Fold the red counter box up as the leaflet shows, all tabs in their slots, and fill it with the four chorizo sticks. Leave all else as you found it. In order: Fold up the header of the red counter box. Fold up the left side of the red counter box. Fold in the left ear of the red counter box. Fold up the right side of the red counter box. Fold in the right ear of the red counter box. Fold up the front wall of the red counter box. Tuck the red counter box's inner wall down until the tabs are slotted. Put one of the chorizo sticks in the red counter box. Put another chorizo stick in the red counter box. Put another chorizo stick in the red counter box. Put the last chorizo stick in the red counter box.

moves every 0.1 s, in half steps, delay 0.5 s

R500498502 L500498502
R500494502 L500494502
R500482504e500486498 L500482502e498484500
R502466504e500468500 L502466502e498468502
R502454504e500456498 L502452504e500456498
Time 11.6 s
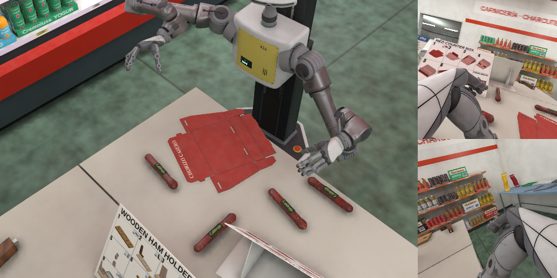C549 R435819615492554416401484499104t509490633i525612635m507613635r489613631e418818726 L582845523415552503523534591104t509510633i525388635m507387635r489387631e644906586

R500446502e500456498 L500444504e502450492
R500452502e500458498 L500450502e500454494
R500456502e500460498 L500456502e498458498
R500458502e500462498 L500458502e498460500
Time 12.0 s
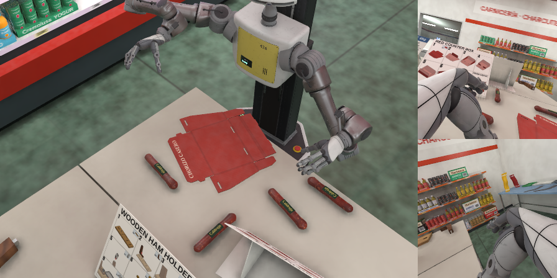C549 R435815615492554416401484499104t509490633i525612635m507613635r489613631e418815726 L582841523415552503523534591104t509510633i525388635m507387635r489387631e644902586

R500458502e500462500 L500458502e498460500
R500460504e500462500 L500458502e498460500
R500460504e500462500 L500460502e498460502
R500470502e498466500 L500470502e496468508
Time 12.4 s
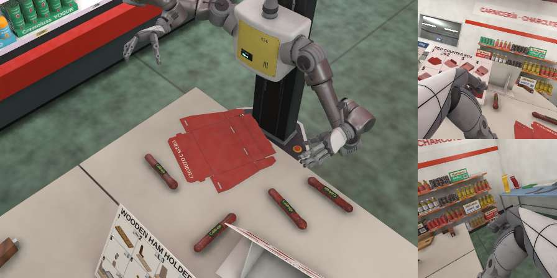C549 R436806615492554417401484499104t509490633i525612635m507613635r489613631e418807725 L582832523415552503523534591104t509510633i525388635m507387635r489387631e644894585

R500486502 L502486502
hold
L500498502
hold
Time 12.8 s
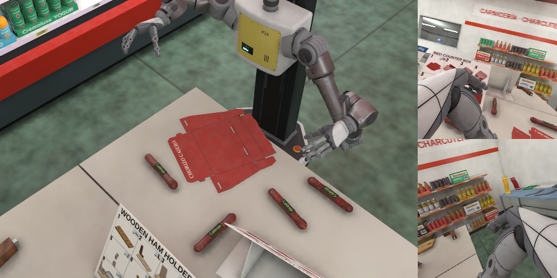C549 R435796615492554416401484499104t509490633i525612635m507613635r489613631e418796725 L582822523415552503523534591104t509510633i525388635m507387635r489387631e644883585

hold
hold
L498496502
L492496500498500500500
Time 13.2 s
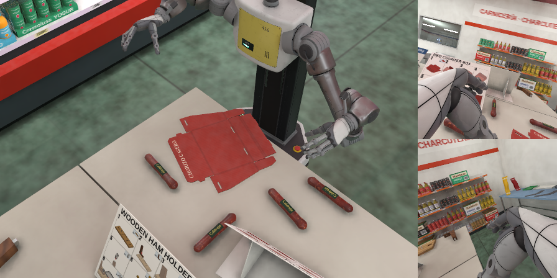C549 R435794615492554416401484499104t509490633i525612635m507613635r489613631e418794726 L582821523415552503523534591104t509510633i525388635m507387635r489387631e644881586

L484496496
L474494495496502498500
L464492493492502496500e492490484
L456492489492502496500e492490484
L446492489490504496500e485490480
L436490490488504496500e479488477
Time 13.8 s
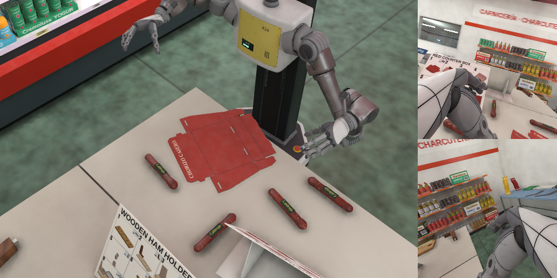C549 R435794615491554416401484499104t509490633i525612635m507613635r489613631e418793726 L581820523415552502523534591104t509510633i525388635m507387635r489387631e643881585

L428492490486504494500e477486473
L420492492482504494500e475484471
L412492496480504495500e473482471
L404492501478506493500e471478469
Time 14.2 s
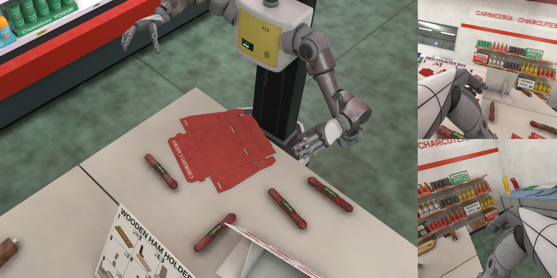C549 R435794615491554416401484500104t509490633i525612635m507613635r489613631e418793726 L572819520416554501526538589104t509510633i525388635m507387635r489387631e641878581

L396492507474508491500e469476467
L392496513470508491500e469476467
L389500521468510491500e469474467
L387504529464512489500e467472467
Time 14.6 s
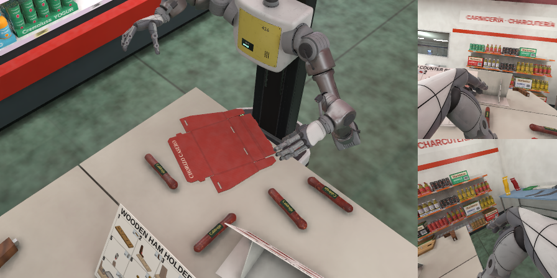C549 R435794615491554416401484500104t509490633i525612635m507613635r489613631e418793726 L555818517419558498531547583104t509510633i525388635m507387635r489387631e636875575

L387508539462514489500e467468469
L387516549458516487500e469466469
L390524559456520487500e469464471
L396532567454524487500e471462471
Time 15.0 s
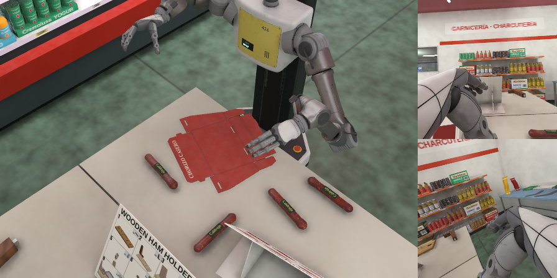C549 R435794615491554416401484500104t509490633i525612635m507613635r489613631e418793726 L532818518423564491541559570104t509510633i525388635m507387635r489387631e630868567

L402538577450526487500e473460473
L408526586448534497500e473460475
L422488594450542517500e475468481
L446456593459548531500e478480487
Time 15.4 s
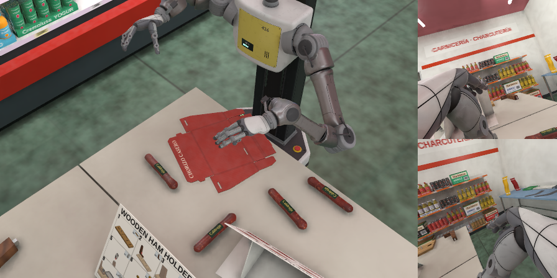C549 R435794615491554416401484500104t509490633i525612635m507613635r489613631e418793726 L511820525428567481552570548104t509510633i525388635m507387635r489387631e625862562

L467444601465556535500e478488491
L479450617463562531500e472488491
L484460648445566525500e454478485
L481466691417572526500e423456476
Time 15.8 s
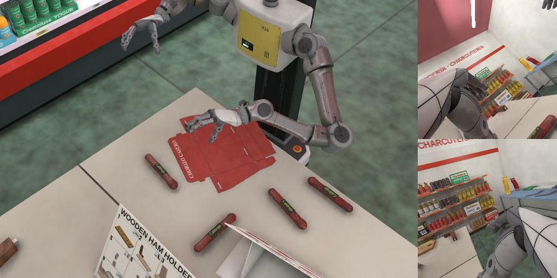C549 R435794615491554416401484500104t509490633i525612635m507613635r489613631e418793726 L488827540428563470564576508104t509510633i525388635m506387635r489387631e619854556

L482482713395572529500e401432473
L493500706389568533500e395416477
L509524682389566531500e398410485
R504498502 L520548654391566529500e400404493
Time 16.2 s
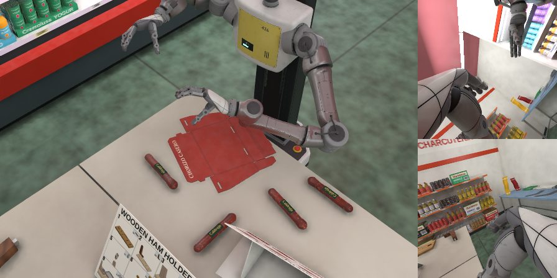C549 R435794615491554416401484500104t509490633i525612635m507613635r489613631e418793726 L478815568407534490535583456104t509510633i525388635m506387635r489387631e611848552

L527566617397566527500
L532578585399564523500
L531582553400562517500
L529578521406558512500
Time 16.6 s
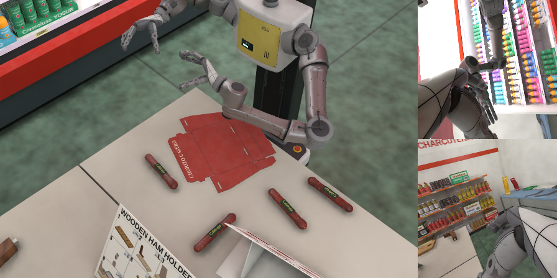C549 R435794615491554416401484500104t509490633i525612635m507613635r489613631e418793726 L474813612403516519485525404104t509510633i525388635m506387635r489387631e591832547

L524572493410554508500
L519562469414548504500
L513548454420544502500e453404535
L509532444426538500500e461414535
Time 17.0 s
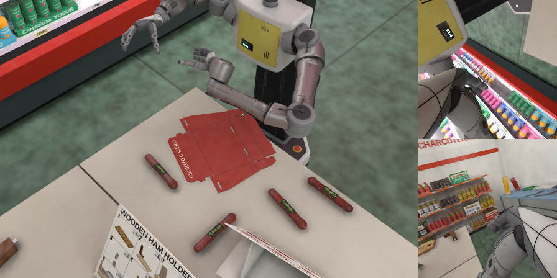C549 R435794615491554416401484500104t509490633i525612635m507613635r489613631e418793726 L480826635414522545450455426104t509510633i525388635m506387635r489387631e578816547

L506518440430532498500e465424537
L502508438436528498500
L500498440442524496500
L501490446450518495500
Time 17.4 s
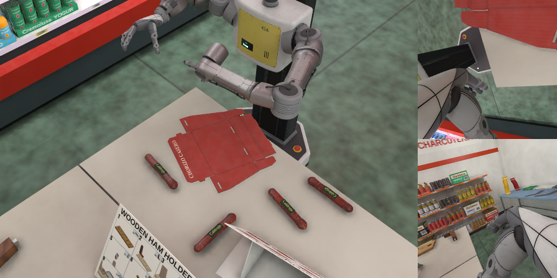C549 R435794615492554416401484500104t509490633i525612635m507613635r489613631e418793726 L485846634434553553439421503104t509510633i525388635m506387635r489387631e563791554

L499486454458514497500
L499486460466510497500
L499486470474506497500
L499488480482504498500
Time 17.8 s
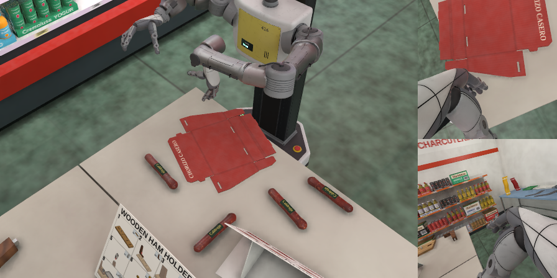C549 R435794615492554416401484500104t509490633i525612635m507613635r489613631e418793726 L486851619445576535446436555104t509510633i525388635m506387635r489387631e558777561

L502494490490502500500
L502496498496502500500
hold
hold
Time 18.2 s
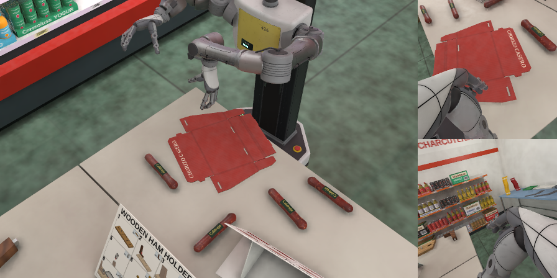C549 R435794615492554416401484500104t509490633i525612635m507613635r489613631e418793726 L486849609450585518451455575104t509510633i525388635m506387635r489387631e556770565

hold
L504500500
hold
L506498500
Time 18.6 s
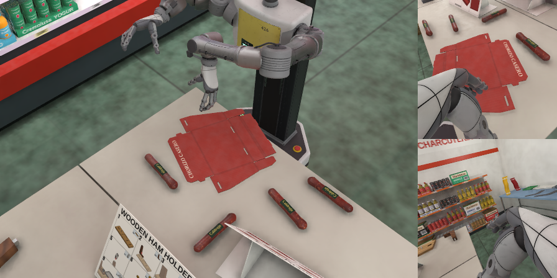C549 R435794615492554416401484499104t509490633i525612635m507613635r489613631e418793726 L486847606451587512452463580104t509510633i525388635m506387635r489387631e555767567

hold
hold
hold
B500503499
B500510495
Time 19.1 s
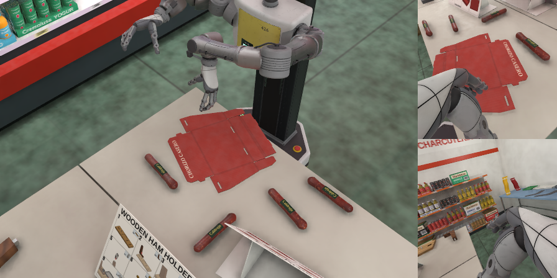C549 R435794615492554416401484499104t509490633i525612635m507613635r489613631e418793726 L486848606451587512452463580104t509510633i525388635m506387635r489387631e555768567

B499520488
L508498498 B498531482
B498542478
B499550474
B499556469
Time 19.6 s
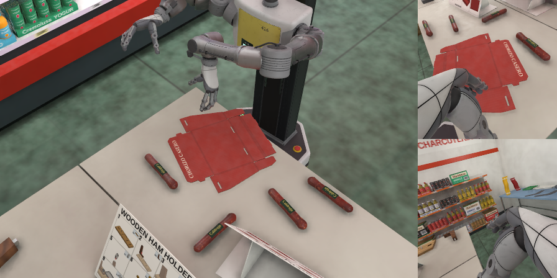C549 R435794615491554416401484500104t509490633i525612635m507613635r489613631e420793725 L486847606452587512452463580104t509510633i525388635m506387635r489387631e556767565

B499561466
B498564465
B498565465
B499566465
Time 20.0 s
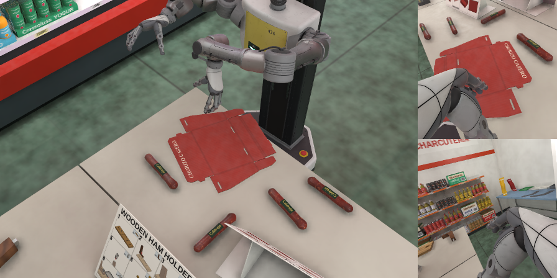C549 R441794614487554417401484504104t509490633i525612635m507613635r489613631e430793724 L492847602452587514456463582104t509510633i525388635m506387635r489387631e560767559

B499563466
B498558468
B498552472
B499543476
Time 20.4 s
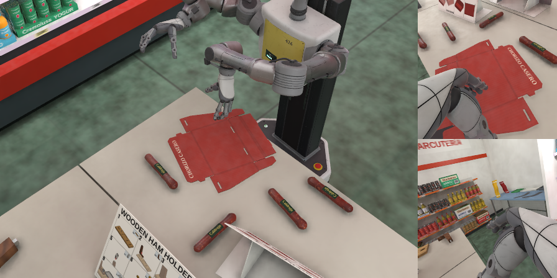C549 R454794610479554419402484514104t509490633i525612635m507613635r489613631e454793722 L503847593454587519465463586104t509510633i525388635m506387635r489387631e565767544

B499534481
B499525487
B499514493
hold
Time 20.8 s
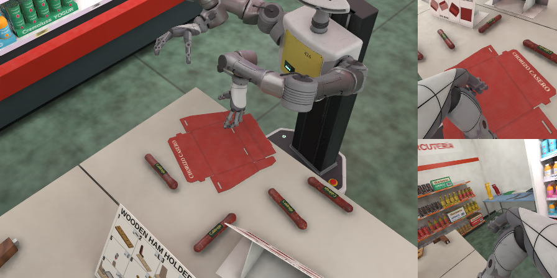C549 R467794604471554421404484524104t509490633i525612635m507613635r489613631e478793716 L514847582456587524474462589104t509510633i525388635m506387635r489387631e570768527

hold
hold
hold
hold
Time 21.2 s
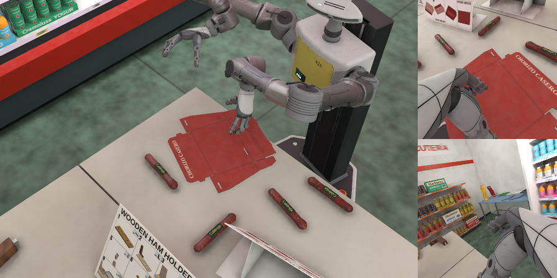C549 R474794600466554423406484530104t509490633i525612635m507613635r489613631e492793711 L520847576457587527480462590104t509510633i525388635m506387635r489387631e573768517

hold
Li499500500m500505500r500501500
Li496500500m499530495r499519501
Li494500500m499557473r499551488
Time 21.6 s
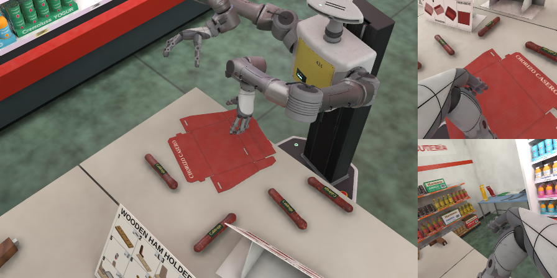C549 R473794601466554423406484531104t509490633i525612635m507613635r489613631e492793711 L519847576458587526480463590104t509510633i525388635m506387635r489387631e573767517

Li493500500m500556455r500566456
Lm501532453r501547446
Lm501510476r502518458
Lm501503492
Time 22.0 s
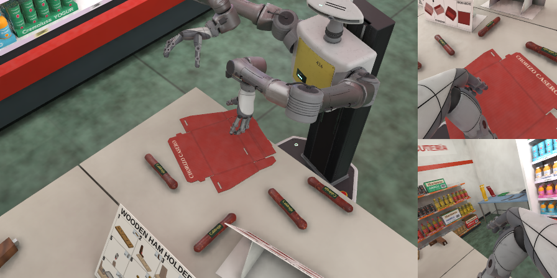C549 R474794601466554423406484530104t509490633i525612635m507613635r489613631e492793711 L520847576458587526480462590104t509510633i525388635m506388635r489387631e573767517

Lm500501496r501501493
Lm500500495r500499495
hold
hold
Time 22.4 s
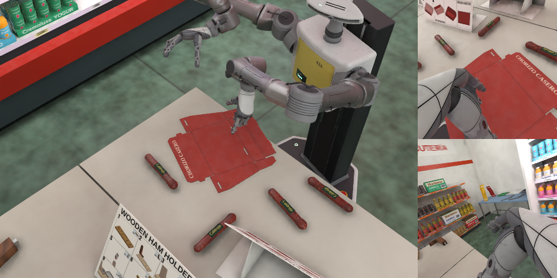C549 R474794601466554423406484530104t509490633i525612635m507613635r489613631e492793711 L519847576458587526480462590074t509510633i517388634m506452587r488457584e573767517

hold
hold
Ri499500500m500495500r500499500
Ri496500500m499469495r499481501
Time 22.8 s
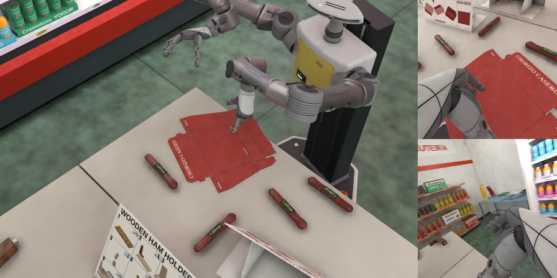C549 R474794601466554423406484530104t509490633i525612635m507613635r489613631e492793711 L519847576458587526480463590073t509510633i517388634m507453581r490457573e573767517

Ri494500500m499443473r499449488
Ri493500499m500445454r500434456
Rm501468453r501453446
Rm501490476r502482458
Rm501497492
Rm500500496r501499493
